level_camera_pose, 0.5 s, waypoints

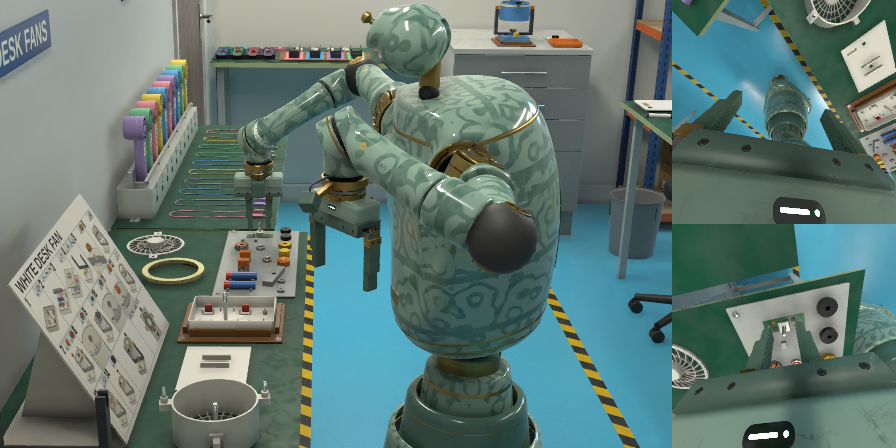R -172 775 2181, 0 100 0, 100 0 4, 32. L 18 565 1383, 0 100 1, -64 -1 77, 110. Base. Camera 807, 0 33 94, 100 -1 0
R457694795500600500600500504032 L504641596500600501436499577110 B500500500

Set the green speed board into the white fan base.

R457698795
